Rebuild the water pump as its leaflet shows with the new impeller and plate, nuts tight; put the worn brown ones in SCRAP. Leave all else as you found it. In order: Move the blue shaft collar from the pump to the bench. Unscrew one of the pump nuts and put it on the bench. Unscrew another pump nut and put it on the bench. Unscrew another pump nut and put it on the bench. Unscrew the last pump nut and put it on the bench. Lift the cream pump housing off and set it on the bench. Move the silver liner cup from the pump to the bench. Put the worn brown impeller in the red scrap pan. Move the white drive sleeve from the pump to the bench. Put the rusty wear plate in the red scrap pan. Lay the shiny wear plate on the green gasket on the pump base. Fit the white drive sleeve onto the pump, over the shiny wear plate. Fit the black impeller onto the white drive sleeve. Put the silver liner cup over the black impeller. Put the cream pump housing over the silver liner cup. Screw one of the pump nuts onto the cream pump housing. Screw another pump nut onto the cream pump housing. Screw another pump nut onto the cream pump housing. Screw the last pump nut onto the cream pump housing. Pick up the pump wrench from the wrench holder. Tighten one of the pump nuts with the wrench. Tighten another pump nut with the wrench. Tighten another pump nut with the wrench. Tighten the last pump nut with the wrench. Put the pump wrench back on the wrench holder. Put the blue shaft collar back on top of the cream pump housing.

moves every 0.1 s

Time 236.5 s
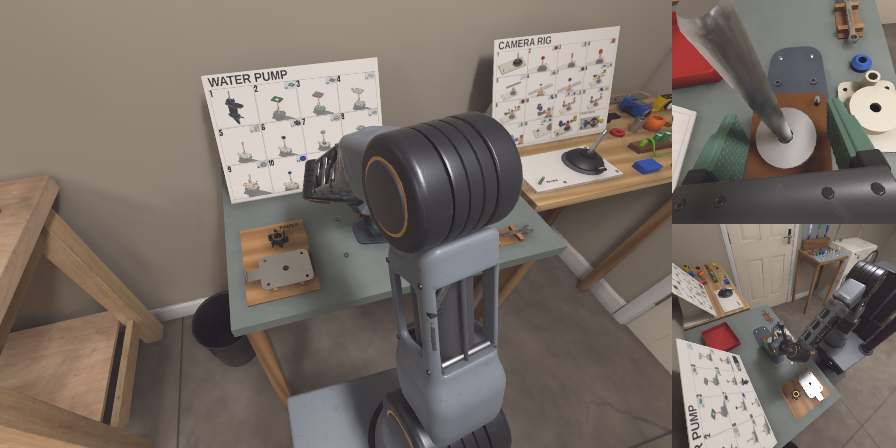C548 R535620377580550533539500408072e521543299 E486549

R503503501501500500460
R500500500500500500460
R500500500500500500460
hold
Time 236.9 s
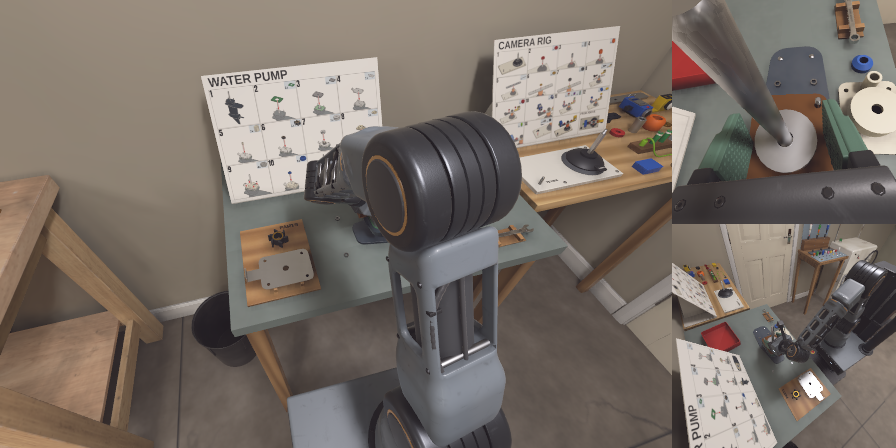C548 R536621377580550534539500408061e521543300 E486549

R500500500500500500460
R500500500500500500460
R500500500500500500490
R500500500500500500490
R500500500500500500490
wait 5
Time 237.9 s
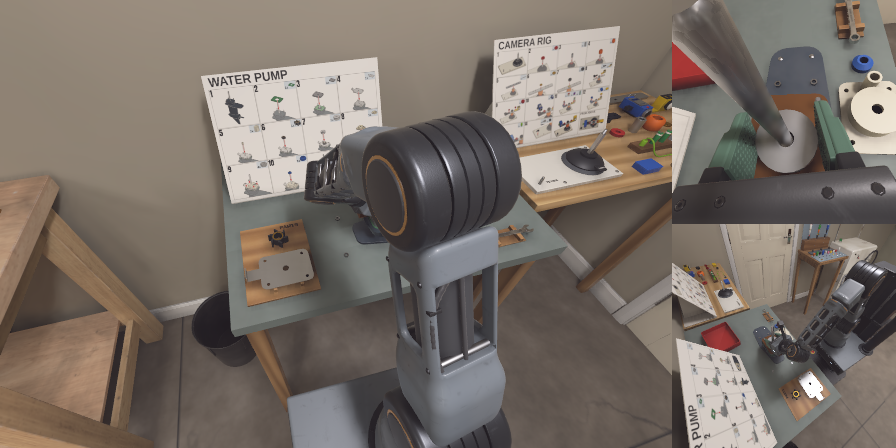C548 R536621377580550534539500408052e521543300 E486549

R500486500
R500472500
R500462500
R500458500
